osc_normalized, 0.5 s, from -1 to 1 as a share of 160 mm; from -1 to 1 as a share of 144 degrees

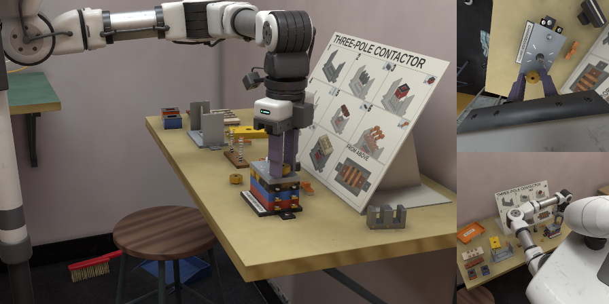R 467 -507 83, 0 0 -100, 97 23 0, 31. Base. Camera -180 -1173 424, 59 74 -32, 78 -62 0

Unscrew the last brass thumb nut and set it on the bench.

[0.000, 0.000, 0.000, 0.000, 0.000, 0.000, 0.74, 0.000, 0.000, 0.000]
